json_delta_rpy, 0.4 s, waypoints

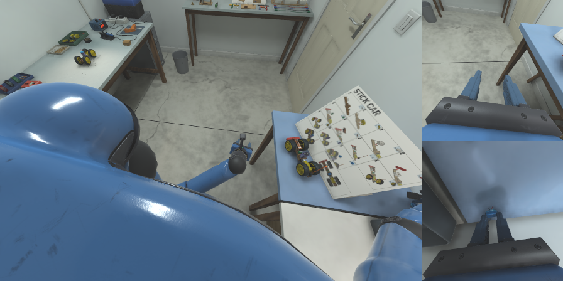R 601 -693 823, 17 -33 -93, 89 45 1, 21. L 490 75 819, 80 11 -58, 14 -99 0, 49. Base. Camera 88 34 1477, 43 26 -86, 52 -86 0

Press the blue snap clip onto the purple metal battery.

{"right": {"position": {"x": -0.7, "y": 1.7, "z": 18.4}, "rotation": {"roll": -0.7, "pitch": 0.2, "yaw": 1.0}, "grip": 0.00}, "left": {"position": {"x": 0.0, "y": 0.1, "z": 0.0}}, "base": {"forward": 0.1, "left": 0.0, "turn_left": 0.0}}
